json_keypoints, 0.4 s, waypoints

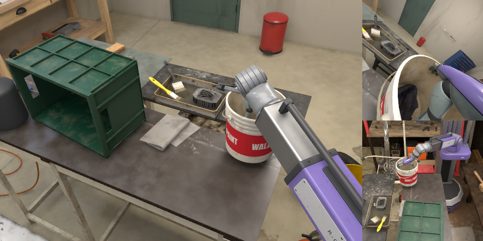R 515 -493 182, 0 0 -100, 0 -100 0, 93, tips 10 -26 113, 21 129 100, 4 131 104, -12 131 100, -32 124 76. Camera 343 299 856, 36 -66 -66, -89 -44 -4
{"arm": {"points": [515.3, -492.6, 301.7, 515.3, -436.0, 181.8, 515.6, -549.1, 181.7], "thumb": [9.8, -26.1, 113.3], "index": [21.0, 129.2, 100.1], "middle": [4.3, 130.8, 103.8], "ring": [-11.7, 131.3, 100.3], "little": [-32.0, 124.2, 76.1]}}

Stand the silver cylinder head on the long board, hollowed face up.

{"arm": {"points": [516.2, -492.9, 304.9, 516.6, -435.7, 185.2, 515.9, -548.8, 184.6], "thumb": [22.6, -58.9, 76.3], "index": [27.0, 144.6, 83.6], "middle": [0.3, 146.6, 90.8], "ring": [-16.6, 144.7, 85.8], "little": [-31.6, 124.7, 75.8]}}
